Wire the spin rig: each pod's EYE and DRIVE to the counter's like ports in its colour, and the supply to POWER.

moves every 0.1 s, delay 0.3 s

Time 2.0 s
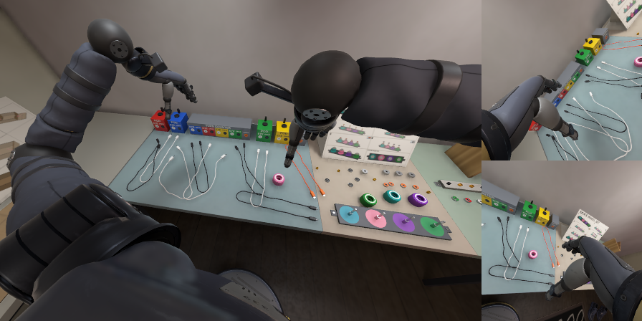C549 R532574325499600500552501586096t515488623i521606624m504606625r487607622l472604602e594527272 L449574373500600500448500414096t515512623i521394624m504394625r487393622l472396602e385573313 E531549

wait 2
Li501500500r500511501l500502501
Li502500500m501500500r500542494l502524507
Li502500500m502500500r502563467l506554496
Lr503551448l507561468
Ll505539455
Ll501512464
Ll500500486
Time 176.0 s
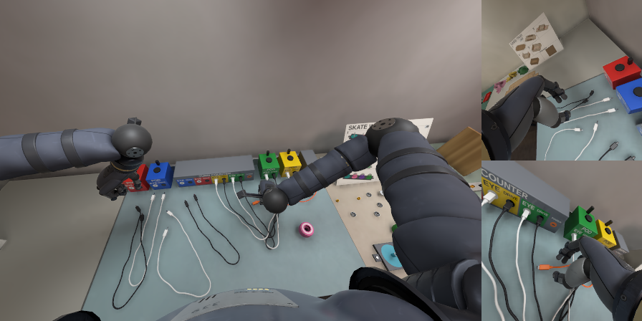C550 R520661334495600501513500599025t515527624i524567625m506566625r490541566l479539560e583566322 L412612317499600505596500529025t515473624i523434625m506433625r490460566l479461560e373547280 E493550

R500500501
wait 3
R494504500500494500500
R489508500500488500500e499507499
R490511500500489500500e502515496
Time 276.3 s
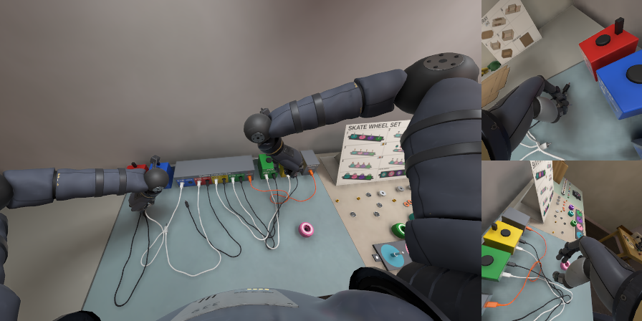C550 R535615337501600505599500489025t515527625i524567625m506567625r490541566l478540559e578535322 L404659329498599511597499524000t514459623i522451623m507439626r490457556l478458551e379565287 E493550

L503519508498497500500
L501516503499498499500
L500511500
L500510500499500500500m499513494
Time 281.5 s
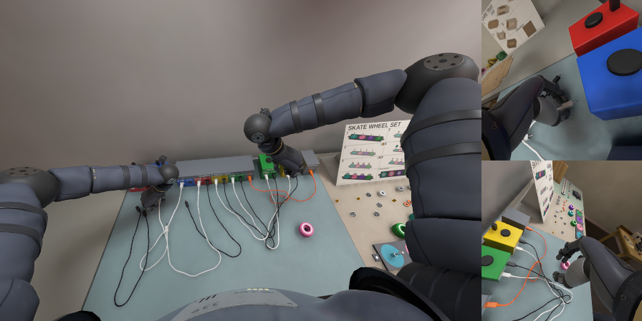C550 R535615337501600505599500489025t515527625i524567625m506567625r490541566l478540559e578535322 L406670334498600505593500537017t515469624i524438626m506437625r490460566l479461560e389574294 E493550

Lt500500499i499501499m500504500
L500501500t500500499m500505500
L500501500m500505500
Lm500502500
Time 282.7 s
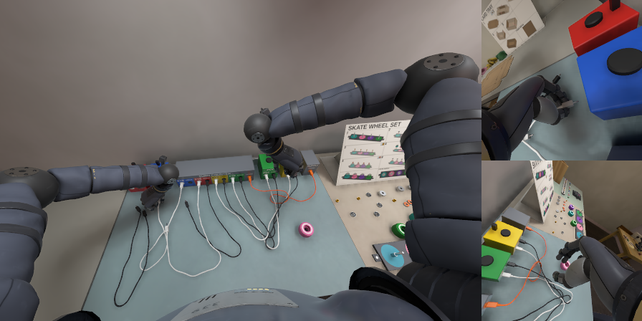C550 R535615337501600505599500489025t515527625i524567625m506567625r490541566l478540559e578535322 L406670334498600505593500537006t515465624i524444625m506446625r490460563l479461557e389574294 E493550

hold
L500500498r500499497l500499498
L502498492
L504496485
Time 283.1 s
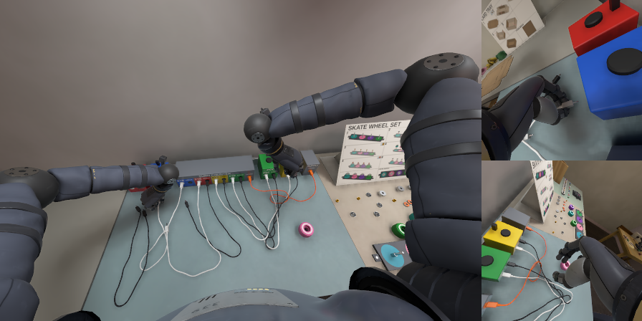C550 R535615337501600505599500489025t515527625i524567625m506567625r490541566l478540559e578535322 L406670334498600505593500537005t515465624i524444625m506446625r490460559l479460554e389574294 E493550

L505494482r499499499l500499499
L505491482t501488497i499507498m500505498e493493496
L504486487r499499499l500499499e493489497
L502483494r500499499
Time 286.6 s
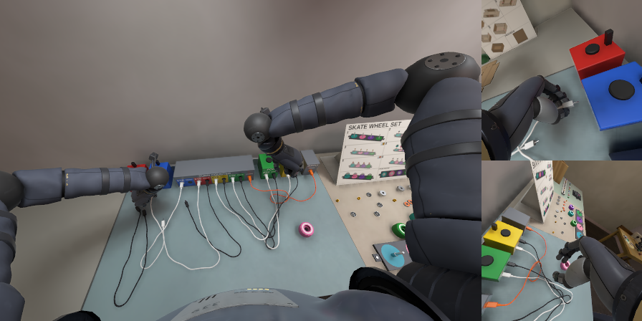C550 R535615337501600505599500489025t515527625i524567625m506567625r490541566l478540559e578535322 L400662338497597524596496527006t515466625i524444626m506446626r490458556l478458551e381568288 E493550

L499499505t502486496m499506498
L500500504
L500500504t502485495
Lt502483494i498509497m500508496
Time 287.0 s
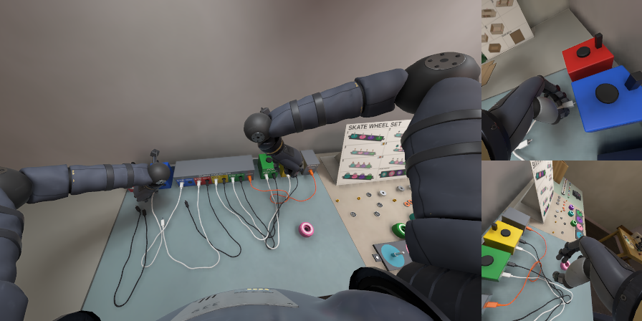C550 R535615337501600505599500489025t515527625i524567625m506567625r490541566l478540559e578535322 L400662342497597524596496527005t515466625i524444626m507446625r490457556l478458551e383568290 E493550

Lt502481494i498510497
Lt503481493m499509495
hold
L500500503i498511496
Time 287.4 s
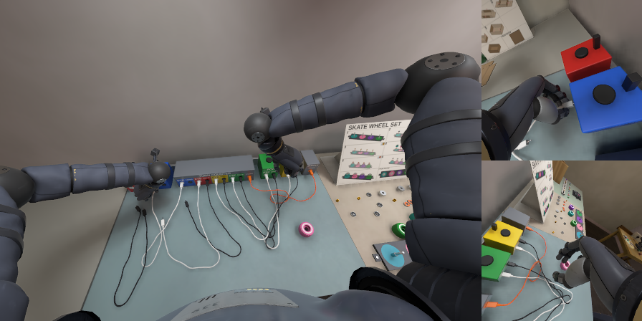C550 R535615337501600505599500489025t515527625i524567625m506567625r490541566l478540559e578535322 L400662343497597524596496527005t514465625i524444626m506446626r490457556l478458551e383569291 E493550

L500500504
L500500505501499500500
L500500505
hold
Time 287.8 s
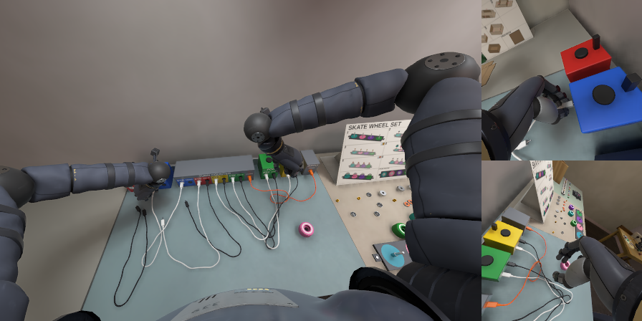C550 R535615337501600505599500489025t515527625i524567625m506567625r490541566l478540559e578535322 L400662343497597524596496527005t514465624i524445626m505446626r490457556l478458551e383569291 E493550

hold
L502500506500498500500
L503500509500496500500
L503500511501495500500
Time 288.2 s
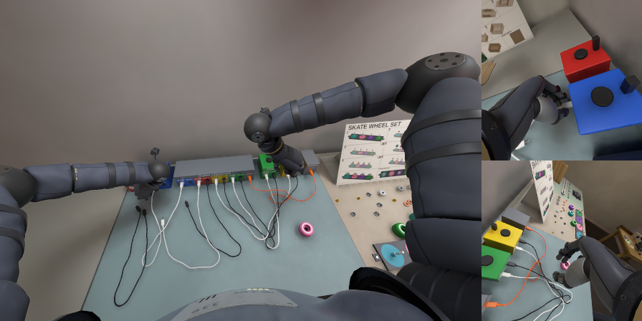C550 R535615337501600505599500489025t515527625i524567625m506567625r490541566l478540559e578535322 L399662344497597524596496528005t513465624i525445626m505446625r490457556l478458551e384569291 E493550

L502500513501495500500
L503500514501496500500
R501501502 L504499514501497500500
L504500515501496500500
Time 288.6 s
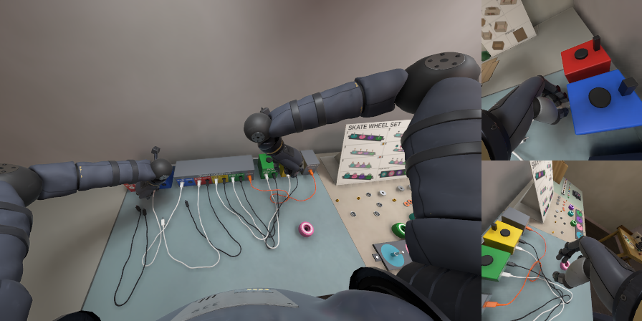C550 R535615337501600505599500489025t515527625i524567625m506567625r490541566l478540559e578535322 L400662345495597524594497533004t513465624i525445626m505446626r490457556l478458551e386570293 E493550

L504501516501495499500
L504500516502500499500
L502500517502504500500
L503498517502500500500
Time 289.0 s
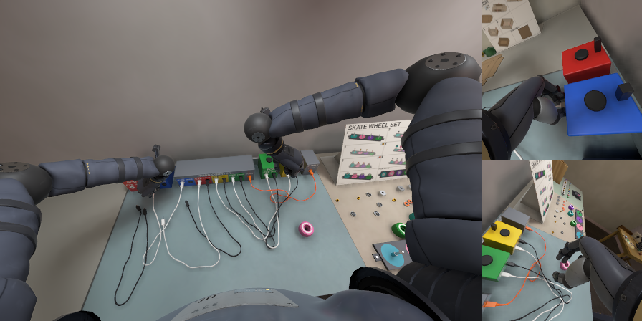C550 R535615337501600506599500489025t515527625i524567625m506567625r490541566l478540559e579535323 L400663347493597522592498540004t511463623i525444626m505443626r490457556l478458551e389571296 E493550

L504497518502496499500
hold
L503498518503502500500
hold
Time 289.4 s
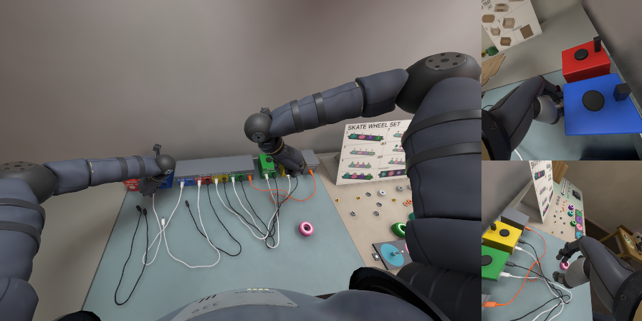C550 R535615337501600506599500489025t515527625i524567625m506567625r490541566l478540559e579535323 L400663348492597521591498541004t510461623i525443627m504442627r490457556l478458551e389572297 E493550

hold
L502498518
hold
L502498517
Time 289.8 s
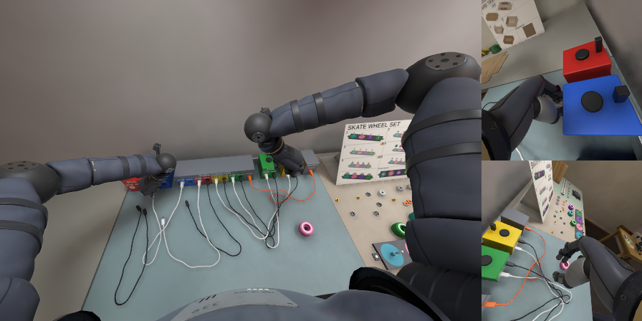C550 R535614337501600506599500489025t515527625i524567625m506567625r490541566l478540559e579535323 L400663348492597521590498544003t510460622i526442627m504441627r490457556l478458551e390572297 E493550

R499502504 L501498511503505499500
L499498506503509499500
R500502504 L498499501503512500500e489491492
L498498498502513500500
L498498497501509500500
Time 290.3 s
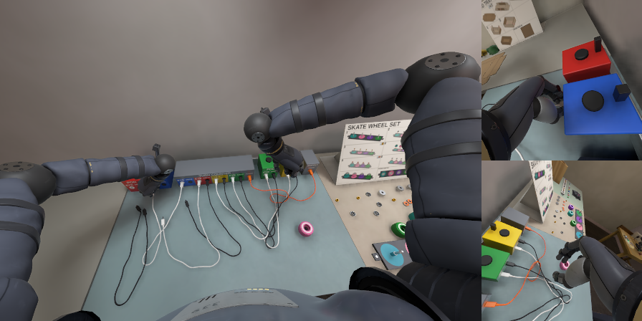C550 R535615337501600506599500489025t515527625i524567625m506567625r490541566l478540559e578535323 L400663348493597521591498542003t510460622i526442627m504441627r490457556l478458551e389571296 E493550

R500500500 L499498497
L499498497
hold
hold
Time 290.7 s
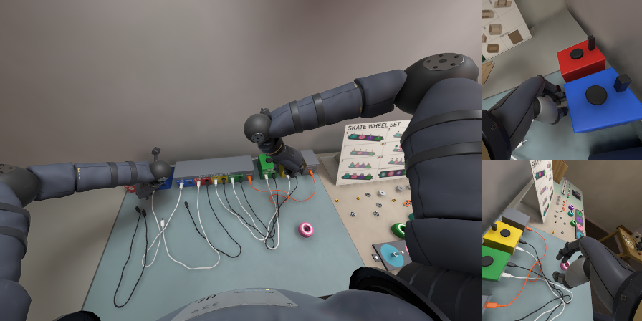C550 R535616337501600505599500489025t515527625i524567625m506567625r490541566l478540559e578535322 L400663345497597524596496527004t513463624i526443627m505445626r490457556l478458551e385569291 E493550

L499499500t503485495i496510496m500508496r500500501l500500501
L499499502t502495498i498502498m501500498r500501502
L500499502t502506500i499493499m501491499r500501505l501501504
L500498501t502509501i501489500m501488500r500502505l501502505
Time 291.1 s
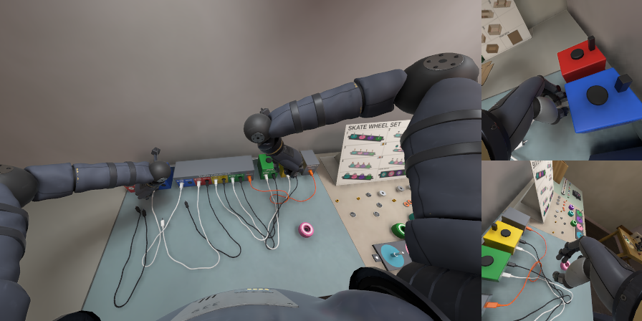C550 R535615337501600505599500489025t515527625i524567625m506567625r490541566l478540559e578535321 L399663345497597525596496526004t514463624i526443627m505445626r490457556l478458551e384569291 E493550

L500490498t502510501i500490499m501488500
L501482491i499495500m500494500r500500502
L502476481t500502500m500499500r500500502l500500502
L503474471i499501500
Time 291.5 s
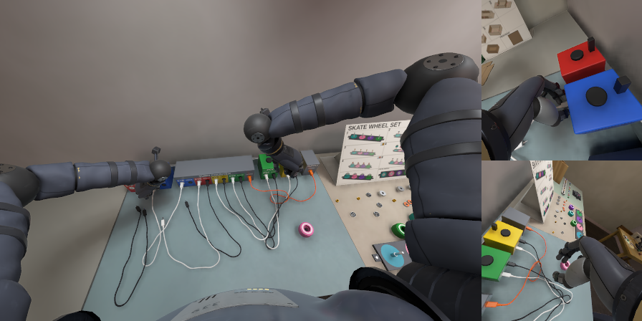C550 R535615337501600505599500489025t515527625i524567625m506567625r490541566l478540559e578535322 L399662345497597525596497527019t515470624i525435626m506436625r490459561l479460555e385569292 E493550

L504478468r500500502l500500502
L503485471r500500502
L502491479
L502495486r500501501l500501501
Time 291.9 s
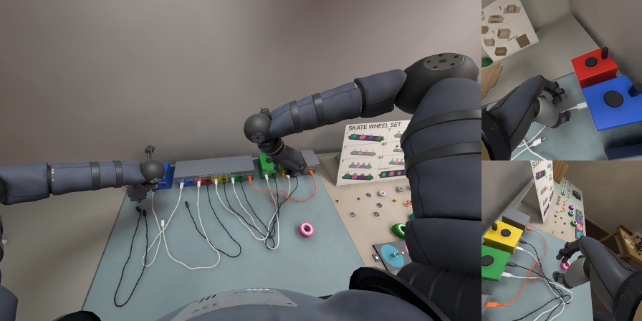C550 R535615337501600505599500489025t515527625i524567625m506567625r490541566l478540559e578535322 L400652336497597525596497526026t515474624i524433625m506433625r490459563l478460558e379563286 E493550

L501498493r500501501
L500499497
hold
hold
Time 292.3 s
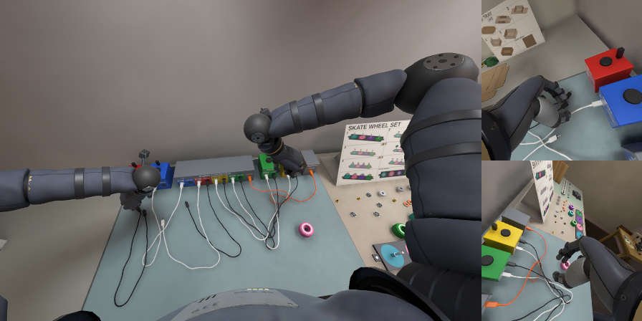C550 R535615337501600505599500489025t515527625i524567625m506567625r490541566l478540559e578535322 L402648327497597525596497526026t515473624i524433625m506433625r490459565l478461559e374561281 E493550

hold
L496503496498494499500
L492506493496488499500
L489508492494482499500e502502503
L488510491493478498500
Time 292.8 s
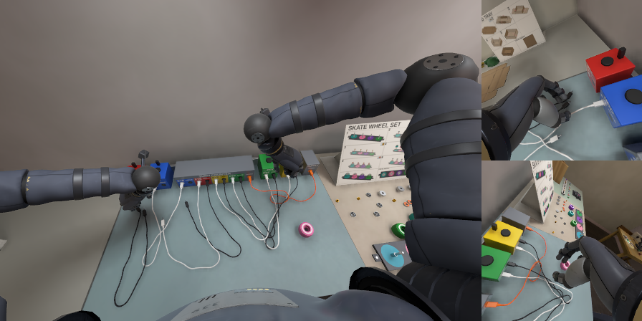C550 R535615337501600505599500489025t515527625i524567625m506567625r490541566l478540559e578535322 L401648327497597524596497526026t515473624i524433625m506433625r490460566l478461560e374561281 E493550

L487510492493476497500
L487511493493477497500
L488512494494479497500
L489514495495482497500
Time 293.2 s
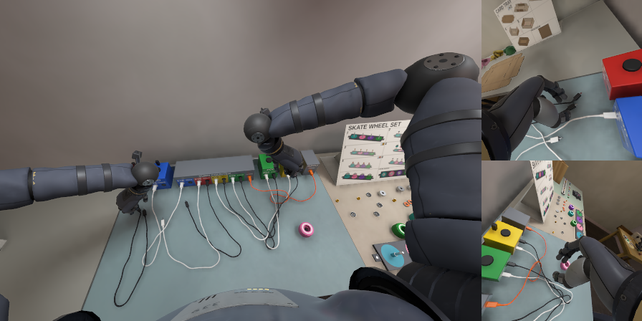C550 R535615337501600505599500489025t515527625i524567625m506567625r490541566l478540559e578535322 L397651323494599515586498550026t515473624i524433625m506433625r490460566l478461560e375562282 E493550

L491515499498490498500
L494514501500497499500
L497509501
L499503501500500500500
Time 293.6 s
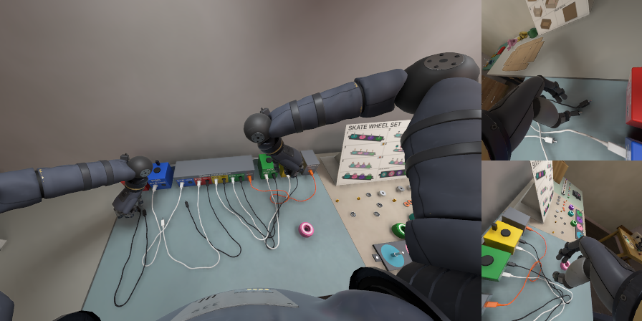C550 R535615337501600505599500489025t515527625i524567625m506567625r490541566l478540559e578535322 L392657320495600504566500576026t515473624i524433625m506433625r490460566l478461560e376566282 E493550

hold
hold
hold
L495504506
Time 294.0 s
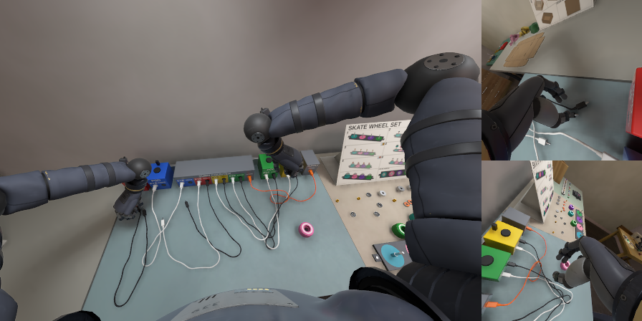C550 R535615337501600505599500489025t515527625i524567625m506567625r490541566l478540559e578535322 L390661321496600504563499577026t515473624i524433625m506433625r490460566l478461560e376569282 E493550

L490509511
L492512510
L495513506
L498512503
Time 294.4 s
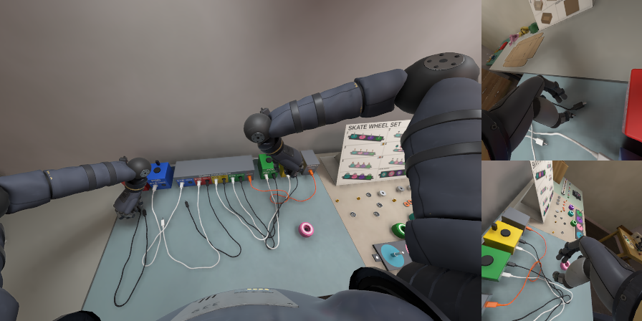C550 R535615337501600505599500489025t515527625i524567625m506567625r490541566l478540559e578535322 L388662322496600504563500578026t515473624i524433625m506433625r490460566l478461560e377569283 E493550

L500511501
L500509500
L500506500
hold
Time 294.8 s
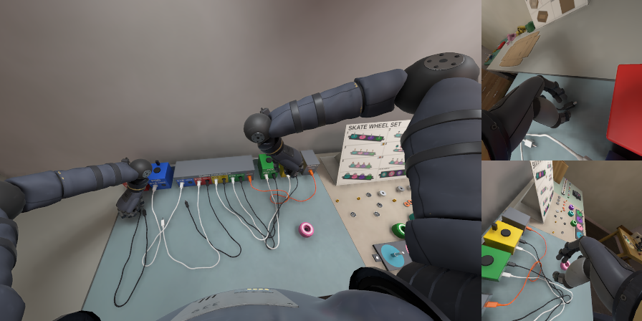C550 R535615337501600505599500489025t515527625i524567625m506567625r490541566l478540559e578535322 L387668325496600504563500577026t515473624i524433625m506433625r490460566l478461560e379572285 E493550

hold
L500501499t500496500i500504500m500504500
L501500499t500495500i500505500m500505500
Lt500495500i500505500
Lt500496500i500505500m500505500
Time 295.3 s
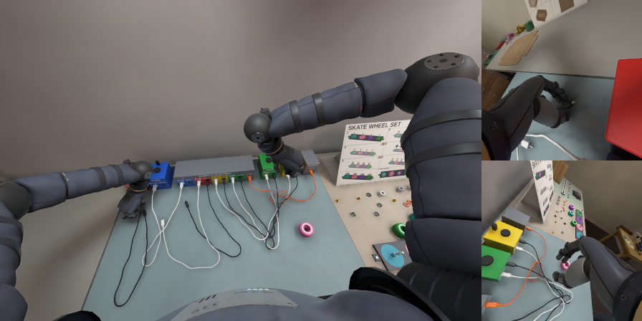C550 R535615337501600505599500489025t515527625i524567625m506567625r490541566l478540559e578535322 L386669325496600504563500577025t515473624i524433625m506433625r490460566l478461560e380574286 E493550

L500500500t500496500i500505500m500505500
Lt500496500i500505500
Lt500496500i500505500m500505500
Lt500501500i500501500m500505500
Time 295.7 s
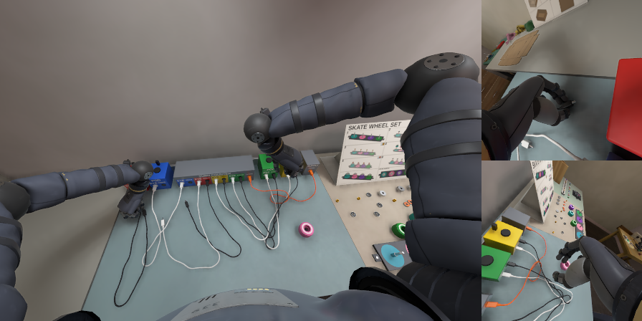C550 R535615337501600505599500489025t515527625i524567625m506567625r490541566l478540559e578535322 L387669325496600504563500577015t515468624i524439625m506439625r490460566l478461560e380574285 E493550

L501496500t500497499i500502499m500500499
L501490499t501490497i499504498m500501498r500500499l501500499
L502483498t501483495i499507498m500503498r500500497l501500497
L502480497t501486496
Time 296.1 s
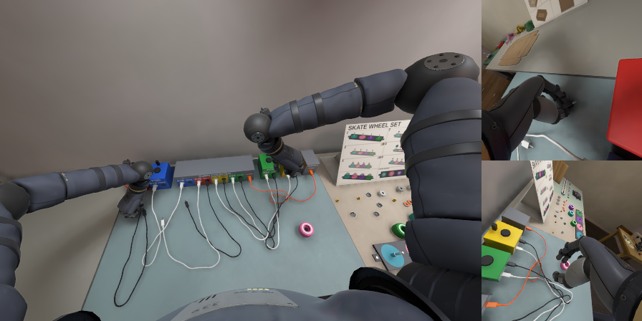C550 R535615337501600505599500489025t515527625i524567625m506567625r490541566l478540559e578535322 L386669325496600504563500577009t515467625i524443626m506444626r490460566l478461560e380574285 E493550

L502487498m499505498r500500497l501500497
Lt502487496i498508497m499507497r500500497l501499497
hold
Lr500500497l500500498
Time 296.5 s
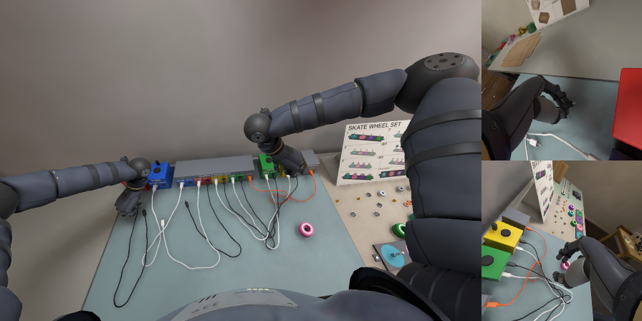C550 R535615337501600505599500489025t515527625i524567625m506567625r490541566l478540559e578535322 L387663324496600504563499577007t515464624i525443626m507442625r490460563l479461557e378570284 E493550

Lt502486495r500500497l500500498
L500498500t502485495i498508497m500507497l500500498
L501487500500502500500r499499498l500499498
L504477499501506500500
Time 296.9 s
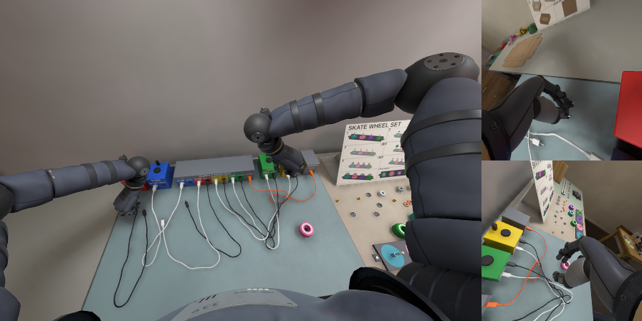C550 R535615337501600505599500489025t515527625i524567625m506567625r490541566l478540559e578535322 L387662324496600504563499577006t514464624i524443626m506443625r491460561l479460554e378570283 E493550

L516475497502512501500t502484495i498509497l500499499e496483499
L528478495502518502500r500499499l500499499e499484502
L534487495502521502500t502483494m499508497
L536498495503521501500t502482493i498510496m499509496r500499499
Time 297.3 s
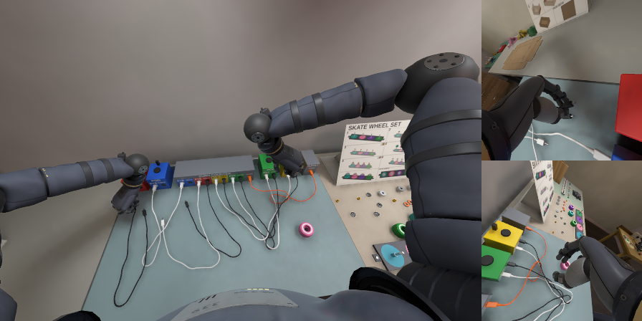C550 R535615337501600505599500489025t515527625i524567625m506567625r490541566l478540559e578535322 L388657324496600505567499575006t514464624i524443626m507443625r490459557l479460552e376567282 E493550

L534506495503519501500r500498499
L529510496502516500500
L519512497501511500500
L511512498501507500500
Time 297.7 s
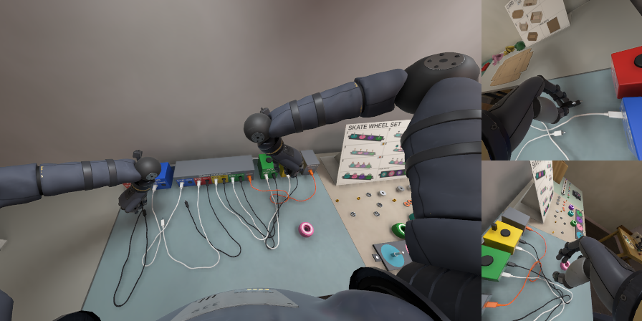C550 R535615337501600505599500489025t515527625i524567625m506567625r490541566l478540559e578535322 L402651322496599510586498552006t514464624i524443626m507443625r490458556l478459551e377563284 E493550

L505508499
L502503500500501500500
hold
hold
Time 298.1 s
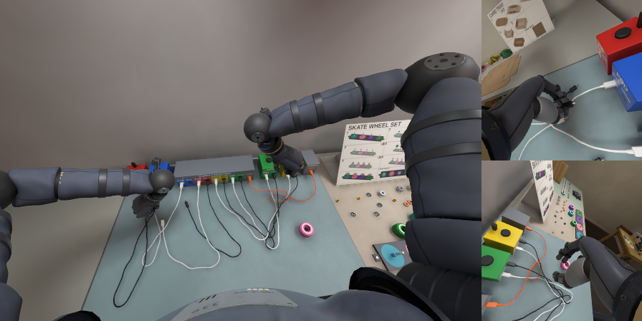C550 R535615337501600505599500489025t515527625i524567625m506567625r490541566l478540559e578535322 L411656321498599513594498535006t514464624i525444626m507443625r490457556l478459551e381566288 E493550

hold
L499502509499500500500
L498505520497500499500
L498506527495499499500
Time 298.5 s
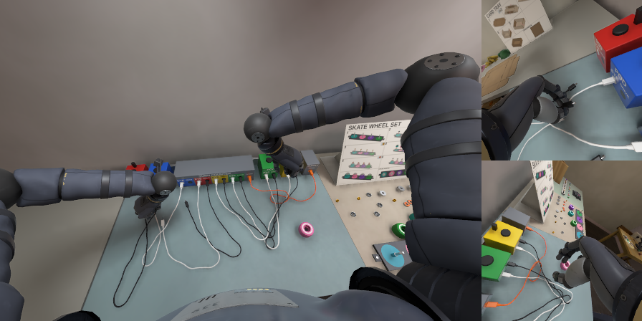C550 R535615337501600505599500489025t515527625i524567625m506567625r490541566l478540559e578535322 L412657321498599513594498534006t514464624i525444626m507443625r490457556l478459551e381566289 E493550

L497507531495499500500
L497507532495500500500
L497506529496500499500
L498504524498500499500
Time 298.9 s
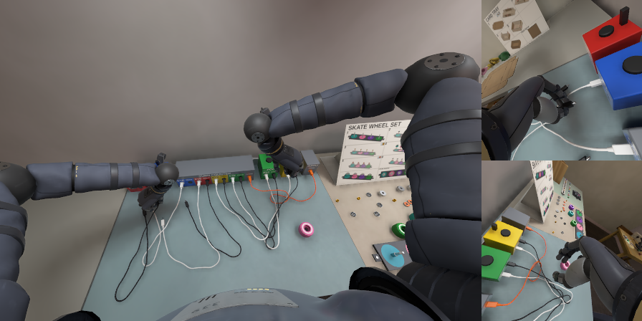C550 R535615337501600505599500489025t515527625i524567625m506567625r490541566l478540559e578535322 L411659330498600508594499535006t514464624i525444626m507443625r490457556l478459551e385567292 E493550

L498502517499500500500
L498500511
L499500508
L500500505
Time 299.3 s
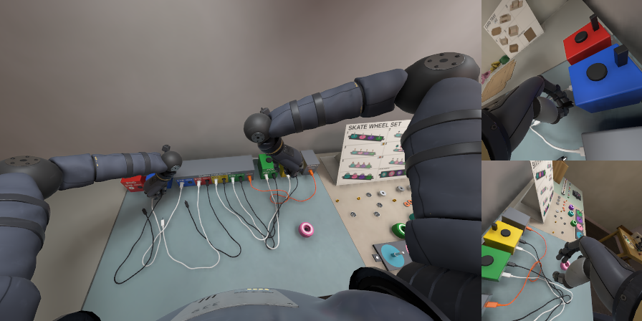C550 R535615337501600505599500489025t515527625i524567625m506567625r490541566l478540559e578535322 L410661340499600502594500535006t514464624i525444626m507443625r490457556l478459551e392570297 E493550

L500500503
L500500503500499500500
L500499504
L501499505501498500500
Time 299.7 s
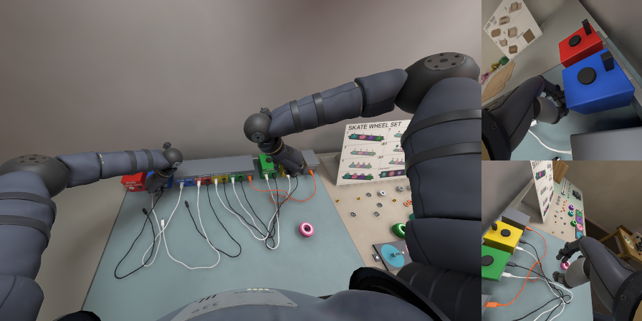C550 R535615337501600505599500489025t515527625i524567625m506567625r490541566l478540559e578535322 L409661344499600502594500535006t514464624i525444626m507443625r490457556l478459551e394570299 E493550

L501500507501496500500
L501500509501495500500
L501499511501495500500
L502499513501496500500
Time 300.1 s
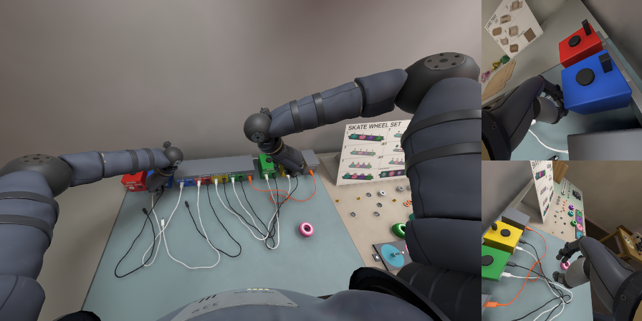C550 R535615337501600505599500489025t515527625i524567625m506567625r490541566l478540559e578535322 L410662346499600502593500538006t514463624i525443626m506443625r490457556l478459551e395571300 E493550

R501501502 L502499515501496500500
L502500515501495500500
L503501515502495500500
L503501515502499500500
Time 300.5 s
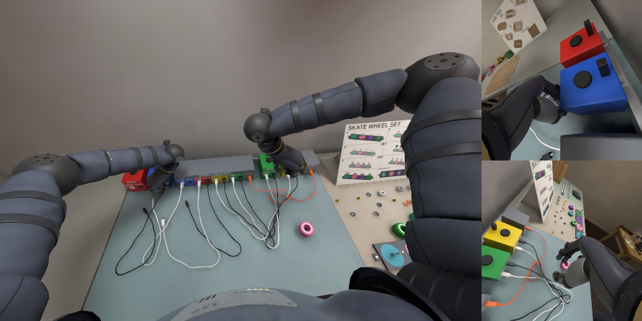C550 R535615337501600506599500489025t515527625i524567625m506567625r490541566l478540559e578535323 L410662348499600501590501544005t513462624i525443626m506442626r490457556l478459551e398572302 E493550

L502500515502503500500
L502499516502500499500
L503497516502496499500
L503497516
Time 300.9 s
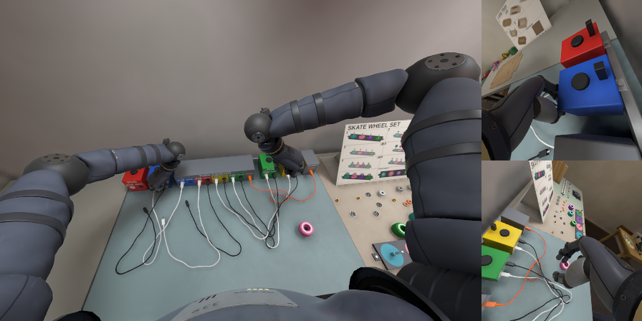C550 R535615337501600506599500489025t515527625i524567625m506567625r490541566l478540559e579535323 L410662350498600500587502549005t510459622i525441626m506438627r490457556l478459551e401574304 E493550

L503498516503501499500
L502498516
hold
hold
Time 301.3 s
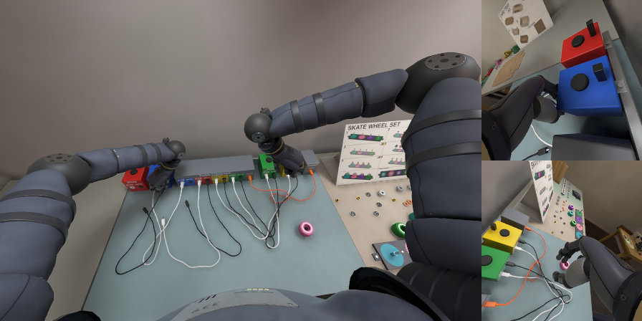C550 R535615337501600506599500489025t515527625i524567625m506567625r490541566l478540559e579535323 L410662350498600499585502552005t510458622i525441626m506436627r490457556l478459551e402574304 E493550

L501499511503505500500
R500502504 L500499505503509500500
L499499500502511499500
L498499498501512499500
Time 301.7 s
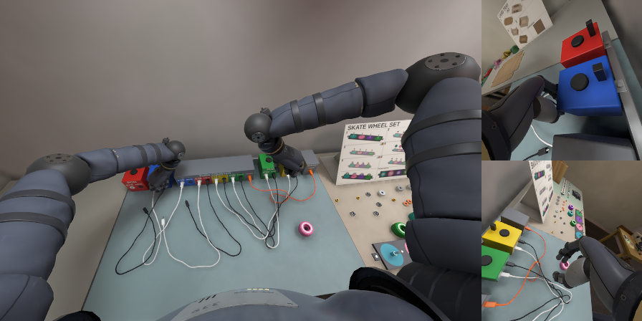C550 R535615337501600506599500489025t515527625i524567625m506567625r490541566l478540559e579535323 L410662350498600500586502551005t510457622i525440626m506436627r490457556l478459551e402574304 E493550

L498499497501509500500
L499499497
R499500500 Lt503488496i497511497m499510496
Lt502490497i497509497m499509496
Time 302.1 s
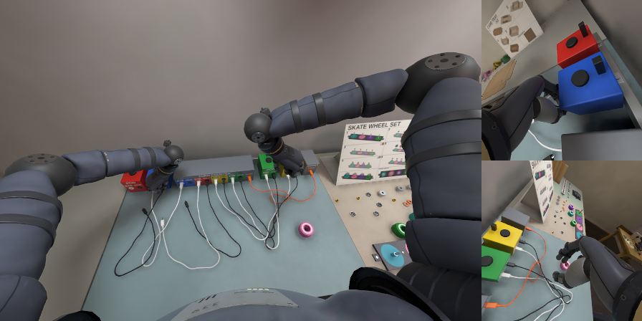C550 R535615337501600505599500489025t515527625i524567625m506567625r490541566l478540559e579535322 L409661347499600501593501537005t513461623i525441626m506440626r490457556l478459551e397571300 E493550

L499500498t503488496i497510496
Lt503486495i497511496m500510496
L500500498t503485495
R501500499 L500500501t502490497i498506498m500505497r500501502l500500501
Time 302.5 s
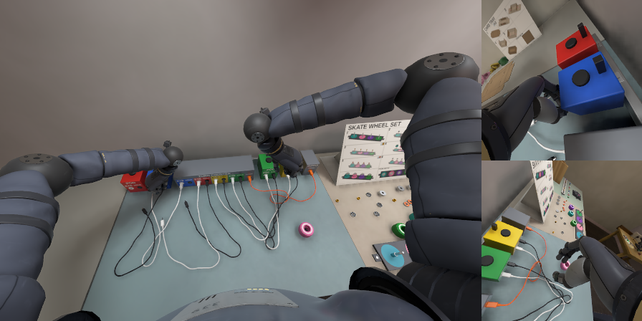C550 R535615337501600505599500489025t515527625i524567625m506567625r490541566l478540559e578535321 L409661346499600502594501535006t513462624i525442626m506441626r490457556l478459551e395571299 E493550

L500499503t502502500i499497499m500497499r500501504l501502505
L499499502t502509500i500491499m500492499r500503507
L499498501t502511500i500491499m500492499r500502507l501502507
R500500501 L500491497t501510501i499493500m500493500r500501505
